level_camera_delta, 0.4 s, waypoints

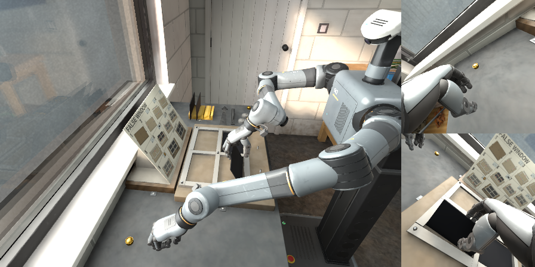R 148 621 739, 14 99 -2, -98 14 14, 49, tips 17 14 123, 26 79 125, 6 79 125, -13 40 66. L -112 692 403, -2 100 0, 99 2 13, 33, tips 17 -22 123, 26 -72 125, 6 -71 125, -13 -40 67. Base. Camera 718, -1 57 82, 100 1 0

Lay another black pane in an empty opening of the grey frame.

R498501500500500500502t500499500i501501500m500501500r500500501 L500500500t500500500i500500500m500499500r500500501 B500500500
